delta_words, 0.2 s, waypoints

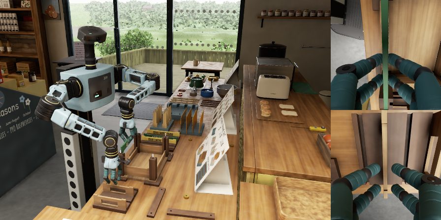R -248 802 1181, 0 100 0, -25 0 -97, 15, tips 19 -16 131, 19 16 131, -19 16 131, -19 -16 131. L -208 720 1459, -1 100 5, 97 2 -26, 1, tips 19 8 131, 19 -9 131, -19 -9 131, -19 9 130. Base. Camera 1676, 0 35 94, 100 0 0

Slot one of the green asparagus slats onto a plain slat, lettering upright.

R right 0t500500500i500500500m500500500r500500500 L left 1 down 3 near 1 tipnear 1 close 1t500477488i500535476m500534477r500469479 B500500500
